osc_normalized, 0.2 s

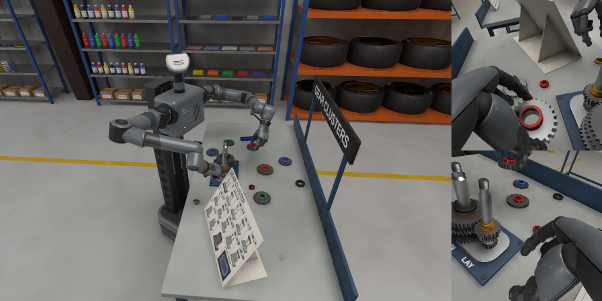R 439 -236 1010, -35 23 -91, 68 73 -7, 29, tips 17 15 123, 26 78 125, 6 44 75, -13 40 66. L 524 78 1046, -35 -24 -91, -65 76 5, 39, tips 17 -8 124, 27 -84 125, 6 -45 64, -14 -42 57. Base. Camera 1040 -1033 1881, -44 68 -58, 84 54 0

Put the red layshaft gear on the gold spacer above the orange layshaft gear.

[0.000, 0.000, 0.000, 0.000, 0.000, 0.000, 0.40, 0.000, 0.000, 0.000, 0.000, 0.000, 0.000, 0.000, 0.000, 0.000, 0.000, 0.000, 0.000, -0.093, -0.266, 0.120, -0.011, 0.000, -0.213, 0.49, 0.000, 0.000, 0.000, 0.000, 0.000, 0.000, 0.000, 0.000, 0.000, 0.000, 0.000, 0.000, 0.000, 0.000, 0.000]
